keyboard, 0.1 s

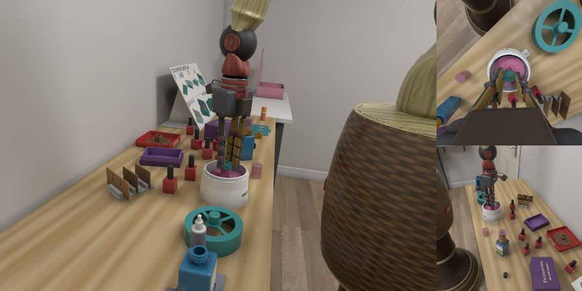R 42 276 655, -1 100 0, -73 0 -68, 27. Base. Camera 382, 2 34 94, 100 -7 0

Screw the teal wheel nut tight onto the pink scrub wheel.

> e11 x27
